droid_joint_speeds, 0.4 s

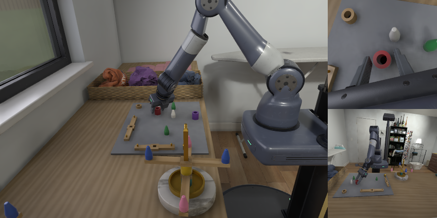R joints 15 50 96 -72 25 -70, 538 -216 35, 29 -49 -82, -86 -51 0, 46. Torso joints 479. Camera 422 775 524, 8 -89 -44, -100 -6 -5

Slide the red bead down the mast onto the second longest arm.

[0.00, 0.00, 0.00, 0.01, 0.00, -0.01, 0.82, 0.000]
